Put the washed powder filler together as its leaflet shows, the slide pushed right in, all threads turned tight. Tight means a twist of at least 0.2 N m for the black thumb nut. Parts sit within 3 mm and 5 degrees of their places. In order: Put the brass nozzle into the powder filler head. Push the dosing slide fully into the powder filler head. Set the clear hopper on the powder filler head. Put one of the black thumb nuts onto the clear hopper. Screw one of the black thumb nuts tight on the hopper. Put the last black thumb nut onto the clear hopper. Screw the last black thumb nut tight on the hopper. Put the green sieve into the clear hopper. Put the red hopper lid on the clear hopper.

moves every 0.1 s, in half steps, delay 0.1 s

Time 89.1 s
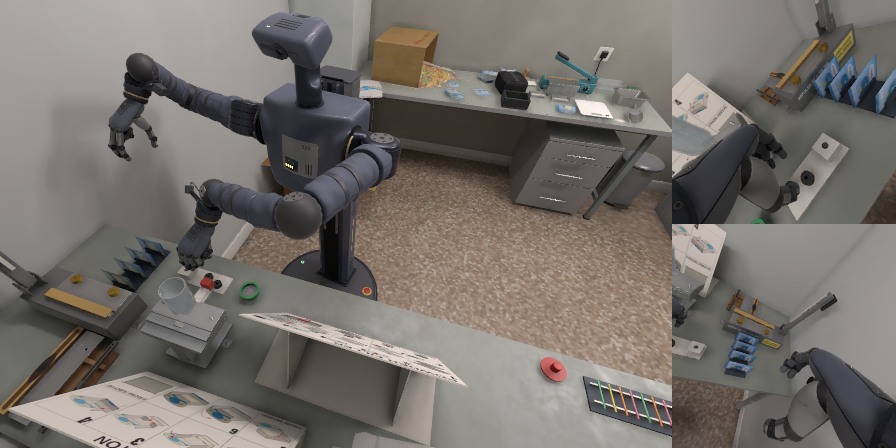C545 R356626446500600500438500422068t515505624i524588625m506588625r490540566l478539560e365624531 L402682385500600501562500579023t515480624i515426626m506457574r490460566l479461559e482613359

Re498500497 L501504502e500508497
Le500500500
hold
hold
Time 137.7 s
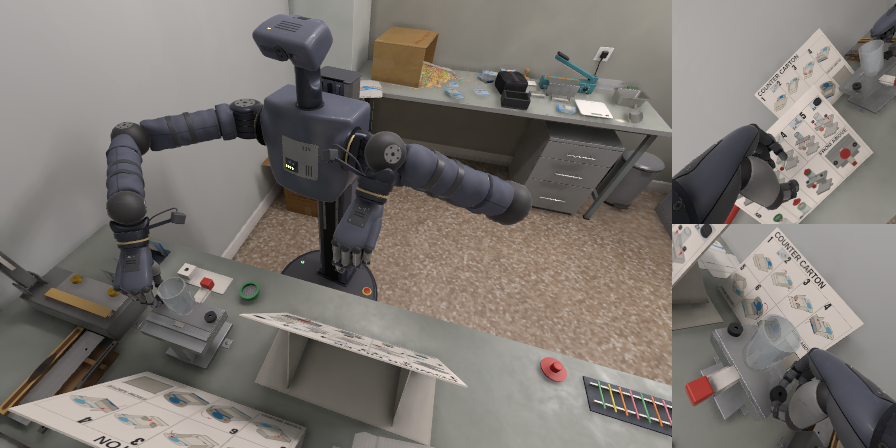C545 R395664346500600500514500401011t515528624i516562625m506545563r490542556l478542551e356616442 L506626345500600500547500588018t516476624i515430625m506456574r490460566l479461560e591612372

R500508500502510499500
R500504500502526499500
R500504500501534502500
R500504500501538502500t503511497r499501500
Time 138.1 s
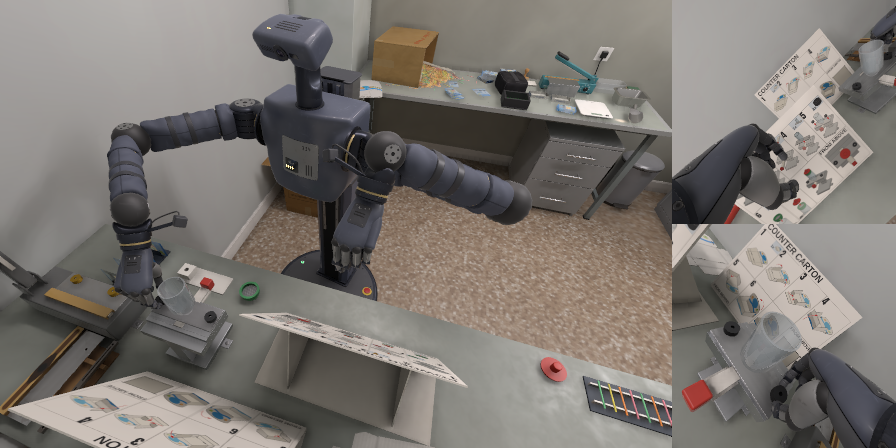C545 R395665346500600500502500400010t514528624i516562625m506545563r490542556l478542551e357616441 L506626345500600500547500588018t516476624i515430625m506456574r490460566l479461560e591612372

R500504500500540500500
R498504501500538500500e508490487
R500504500500538500500
R499504498500540500500
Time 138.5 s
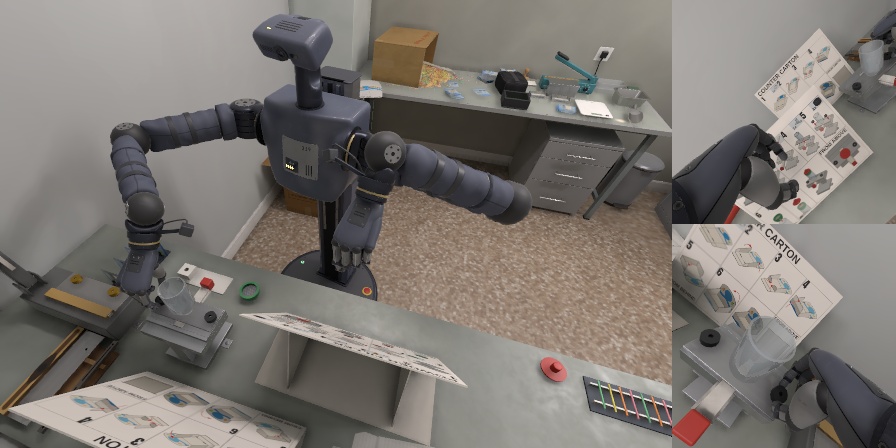C545 R395665346500600500477500403010t514528624i516562625m506545563r490543556l478542551e358615439 L506626345500600500547500588018t516476624i515430625m506456574r490460566l479461560e591612372

R499504498501530502500
R500504500501514502500
hold
Rt504512497i501491498
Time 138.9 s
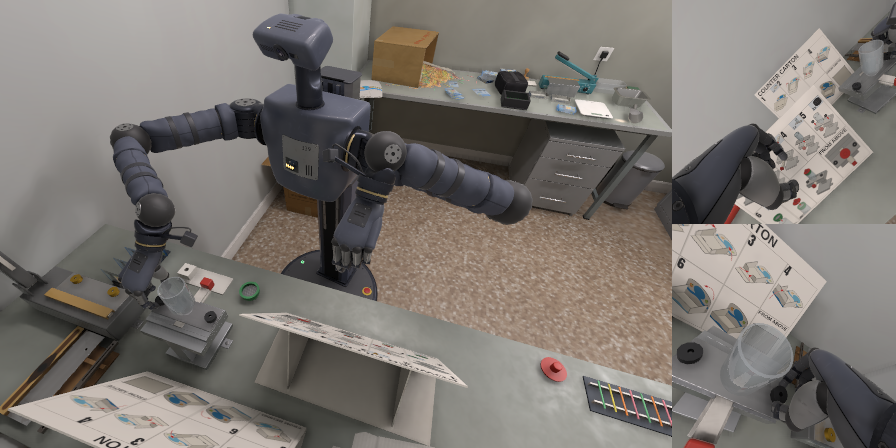C545 R395665346500600500457500410010t514528624i516562625m506545563r490543556l478542551e360614436 L506626345500600500547500588018t516476624i515430625m506456574r490460566l479461560e591612372

hold
R500500500
R499494498
R499492498
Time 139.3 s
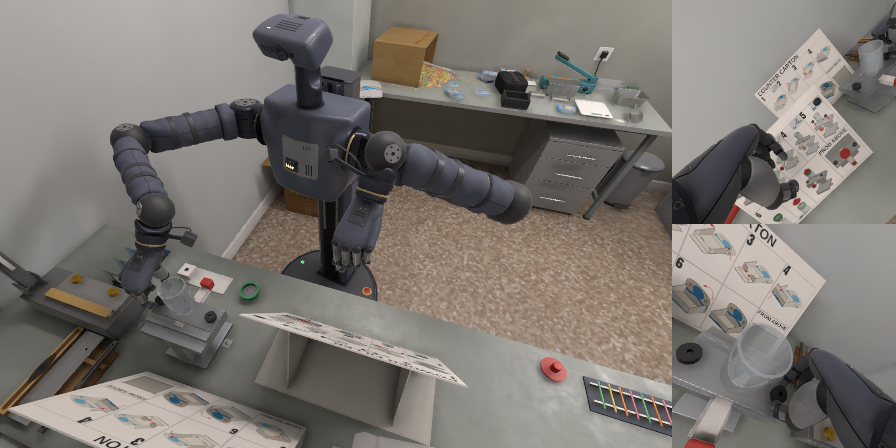C545 R395665346500600500457500410010t515528624i515563625m506545563r490543556l478542551e360614436 L506626345500600500547500588018t516476624i515430625m506456574r490460566l479461560e591612372

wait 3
R500496500t501506499i501495499
R500500500t500501500i500501500
R502502503500494500500t500499500i500502500
R502504506500488500500t500498500i499503500
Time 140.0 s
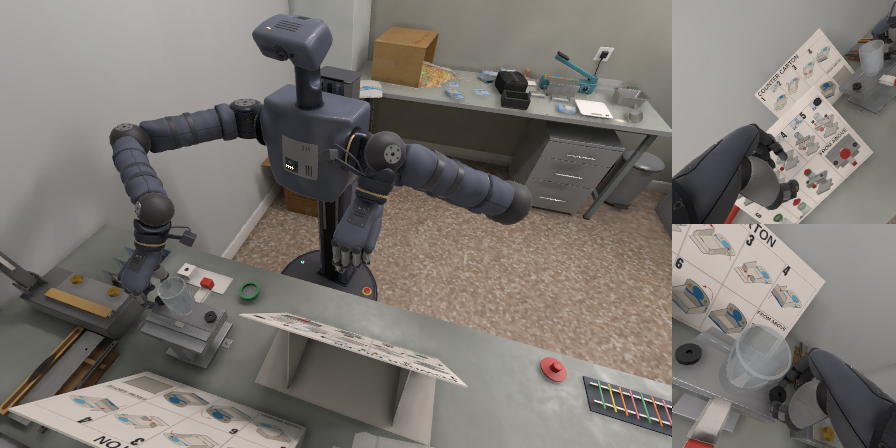C545 R395665346500600500457500410012t515527624i516563626m506545563r490543556l478542551e360614436 L506626345500600500547500588018t516476624i515430625m506456574r490460566l479461560e591612372

R501506509500484500500t501496500i500503500
R500506510502484499500t500492500i500509500m500500502r500499502l500499501
R500504510502484499500t499488500i500515499m500499505r500499504l501497503
R501502509500484500500t499492500i500513499m500498508l500499504e490498517
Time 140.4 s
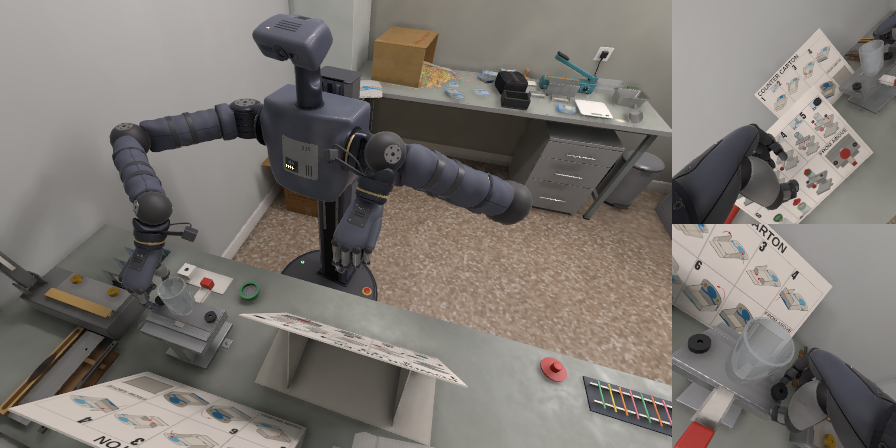C545 R395665347500600500467500406019t516523624i515570626m506545563r490542557l478542551e359615438 L506626345500600500547500588018t516476624i515430625m506456574r490460566l479461560e591612372

R501500509500484500500i500506500m500499507r500499506l500499503e494496512
R500500507500484500500t500499500i500499500m500500505l501499505e494500512
R499500506500484500500i500498500m500501503r500499505
R500498503500486500500r500500502l501500504 L500498500
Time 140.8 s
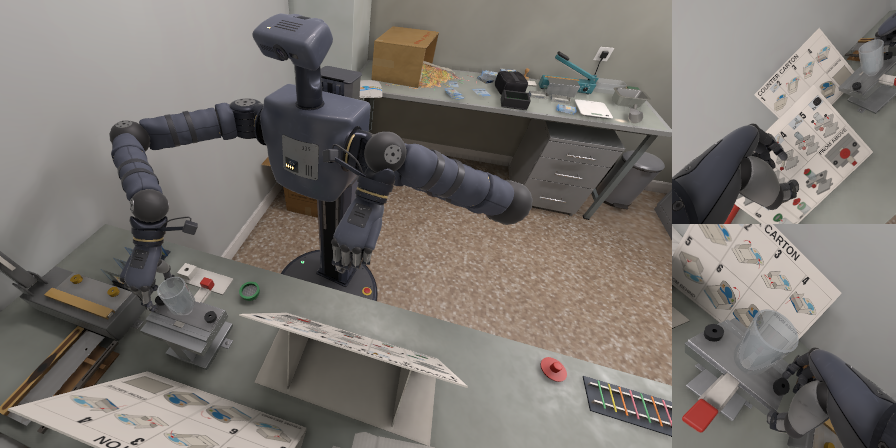C545 R395666349500600501479500402032t515515624i515581625m506543572r490541563l478539556e357615441 L506626345500600500547500588018t516476624i515430625m506456574r490460566l479461560e591612372

R501500502499492498500r500500502l500500502
Rm500500501
hold
hold
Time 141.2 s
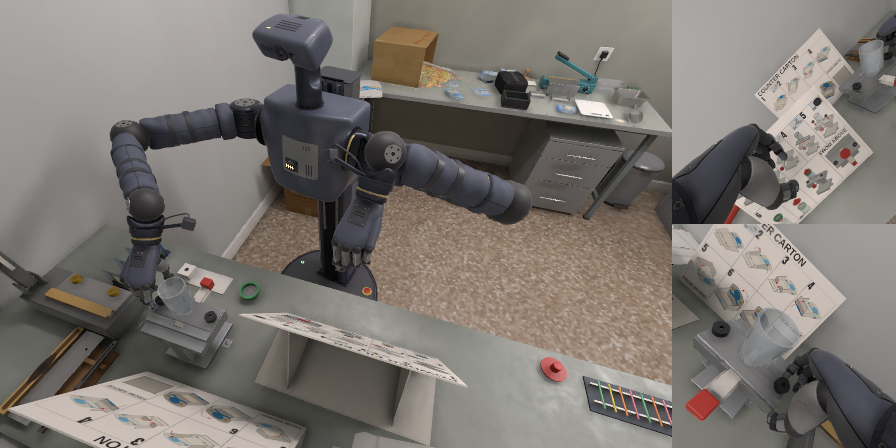C545 R395666349500600500486500401032t515514624i515580625m506544574r490540566l479539560e356615443 L506626345500600500547500588018t516476624i515430625m506456574r490460566l479461560e591612372

R489500513
R480500527
R484500536
R495500541i500496500
R516500540i500494500
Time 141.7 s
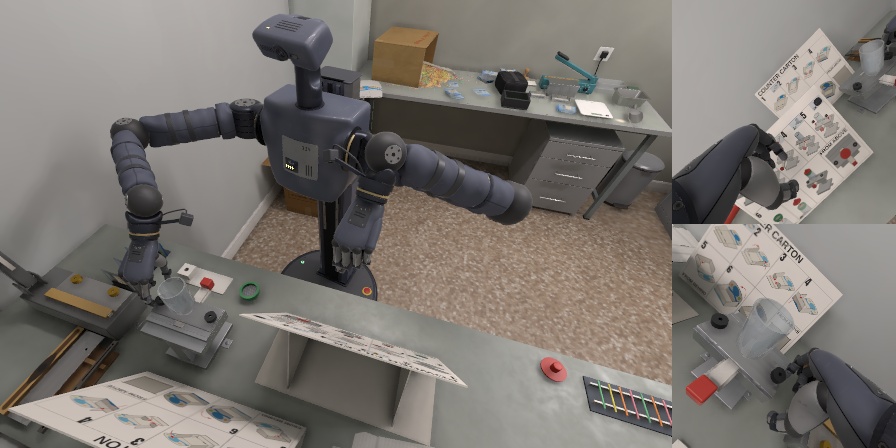C545 R392666354500600500486500401034t515514624i515584625m506544574r490540566l479539560e354615448 L506626345500600500547500588018t516476624i515430625m506456574r490460566l479461560e591612372

R536500530i501494500
R540500498i501497500e509488479
R532500470i501500500e520488456
R513500459i500501500e516498464
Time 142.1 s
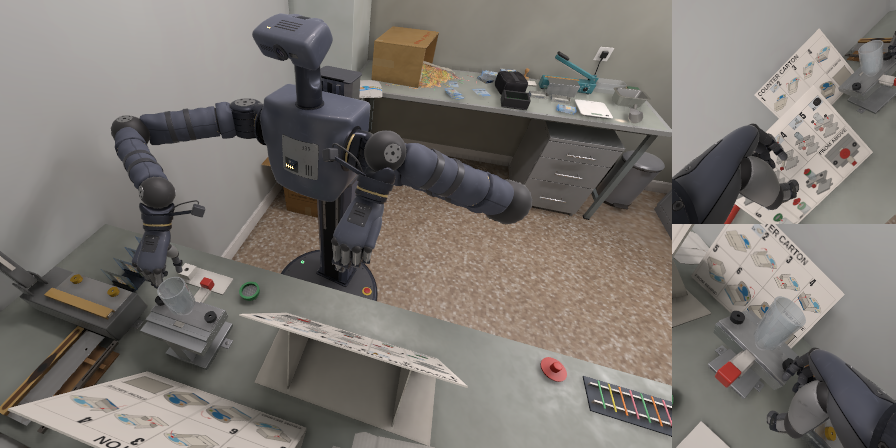C545 R398666359500600499486500401031t515514624i515578625m506544574r490540566l479539560e353615449 L506626345500600500547500588018t516476624i515430625m506456574r490460566l479461560e591612372

R492500461i499505500
R475500471i499505500
R464500484500500500500i498507501
R458500500i497507501
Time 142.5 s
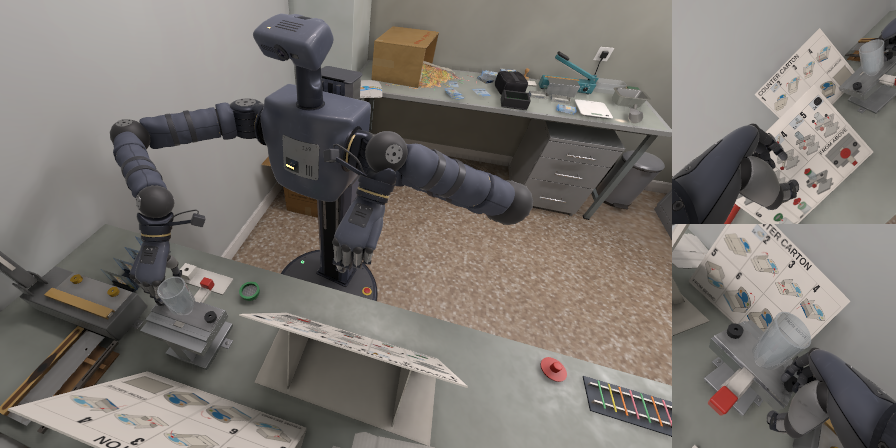C545 R399666351501600500487500401030t515515624i517575625m506544574r490540566l479539560e356615443 L506626345500600500547500588018t516476624i515430625m506456574r490460566l479461560e591612372

R463502517
R478502531
R495500538i500497499
R518498539i501497499
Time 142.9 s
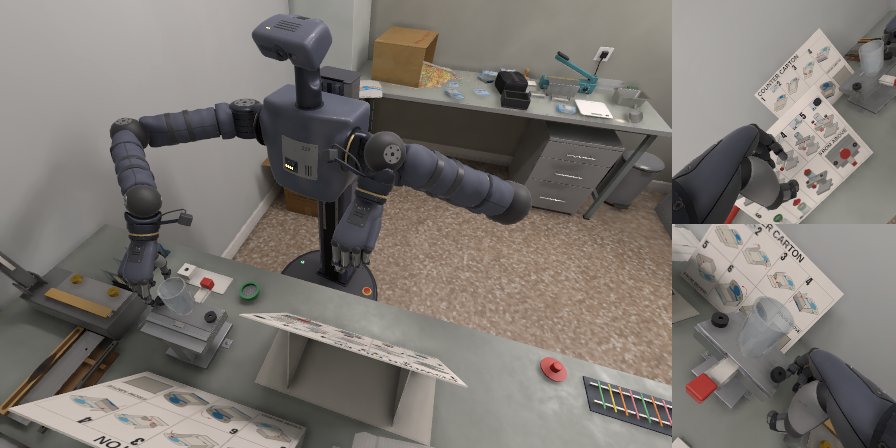C545 R392666354500600500486500401034t515515624i514583626m506544574r490540566l479539560e354615448 L506626345500600500547500588018t516476624i515430625m506456574r490460566l479461560e591612372

R535498529i501496500
R539500499
R533502471i501499500e520490456
R515502460e520490459
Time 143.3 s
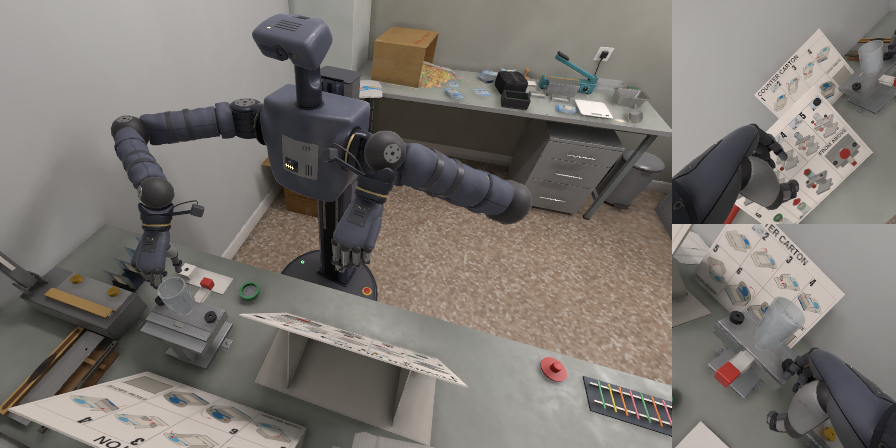C545 R398666359500600500486500401031t515514624i514578625m506544574r490540566l479539560e353615449 L506626345500600500547500588018t516476624i515430625m506456574r490460566l479461560e591612372

R493502459e513498474
R475500469i500507501e505506489
R464500481i499508501e500502500
R458502500i498508500e492502516
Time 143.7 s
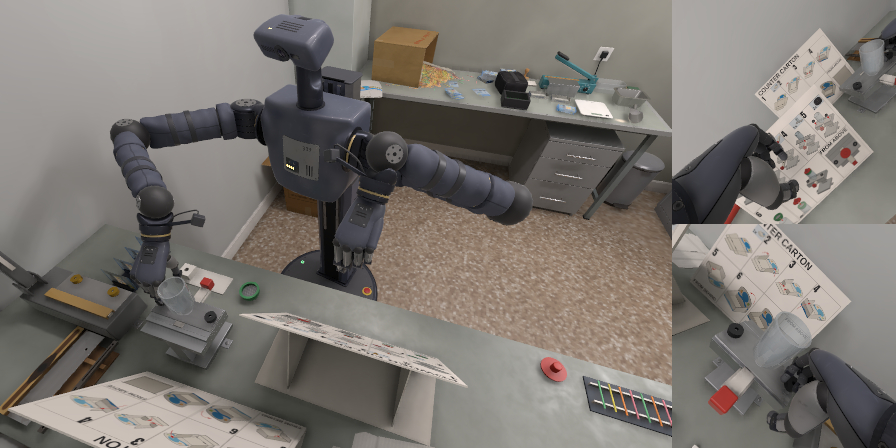C545 R399666351501600500487500401031t515515624i517578626m506544574r490540566l479539560e356615443 L506626345500600500547500588018t516476624i515430625m506456574r490460566l479461560e591612373

R464502518
R478500531i498499500
R495500538i499497500
R517498537i500496500
